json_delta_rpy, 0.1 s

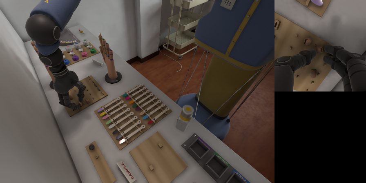R 901 -201 819, 1 4 -100, 84 54 3, 18, tips 0 -21 176, 15 20 178, -15 19 178. Base. Camera 853 332 1365, -32 -58 -75, -85 53 -5

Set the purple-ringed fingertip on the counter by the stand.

{"arm": {"position": {"x": -0.1, "y": 0.4, "z": -1.7}}}
